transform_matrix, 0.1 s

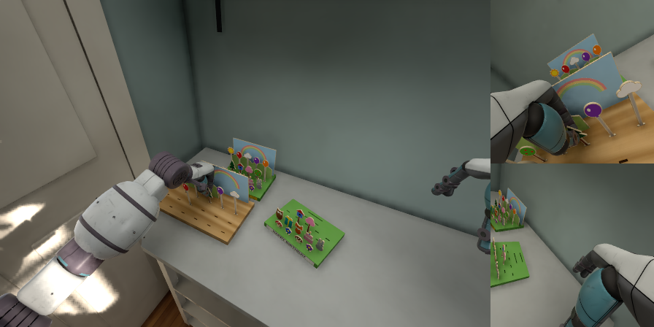R 546 -391 323, 0 0 -100, 100 0 0, 119, tips 21 -14 152, 30 130 154, 6 130 155. L 777 230 86, 13 -2 -99, -97 22 -13, 0, tips 21 -50 153, 25 -68 155, 9 -54 87. Base. Head 7 37. Camera 187 11 684, 79 10 -61, 13 -99 0
right matrix: 0.000 1.000 0.000 0.546 1.000 0.000 0.000 -0.391 0.000 0.000 -1.000 0.323; gripper: 0.119; thumb: 0.021 -0.014 0.152; index: 0.030 0.130 0.154; middle: 0.006 0.130 0.155
left matrix: -0.217 -0.968 0.126 0.777 -0.976 0.216 -0.023 0.230 -0.005 -0.128 -0.992 0.086; gripper: 0.000; thumb: 0.021 -0.050 0.153; index: 0.025 -0.068 0.155; middle: 0.009 -0.054 0.087
base: 0.000 0.000 0.000
head: 0.127 0.652

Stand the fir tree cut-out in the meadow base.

left matrix: -0.215 -0.968 0.128 0.777 -0.977 0.213 -0.023 0.230 -0.005 -0.129 -0.992 0.086; thumb: 0.023 -0.061 0.149; index: 0.027 -0.057 0.151; middle: 0.009 -0.054 0.083
